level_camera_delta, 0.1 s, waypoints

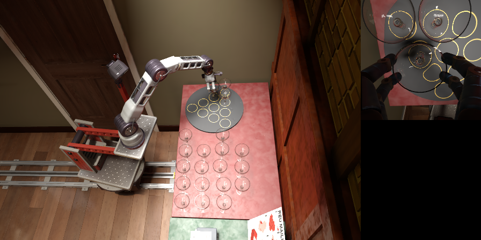R 5 1704 1430, 13 99 -2, -7 -1 -100, 74, tips 19 -48 147, 18 42 147, -18 42 147, -18 -44 146. Base. Camera 1852, -11 82 56, 99 13 0

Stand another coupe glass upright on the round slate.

R500512503501498500485t500508500i500483498m500484498r500519498 B500500500
